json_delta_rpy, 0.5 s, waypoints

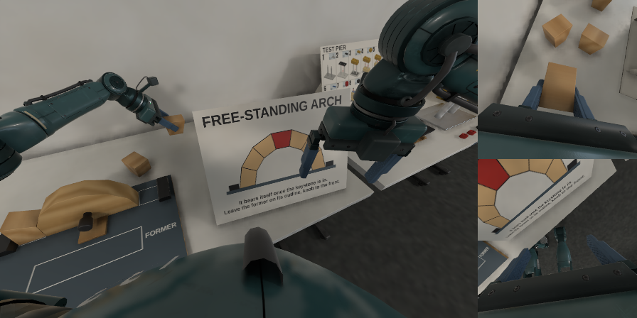R 327 -154 208, 0 0 -100, 0 -100 0, 110. L 628 306 80, 34 -51 -79, -84 -54 -1, 49. Base. Camera 110 8 453, 69 7 -72, 9 -100 0

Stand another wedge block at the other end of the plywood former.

{"right": {"position": {"x": -0.8, "y": -1.0, "z": 0.0}}, "left": {"position": {"x": -130.4, "y": -2.3, "z": 30.0}, "rotation": {"roll": 30.1, "pitch": 18.1, "yaw": 3.5}, "grip": 0.36}, "base": {"forward": 0.0, "left": 0.1, "turn_left": 0.0}}
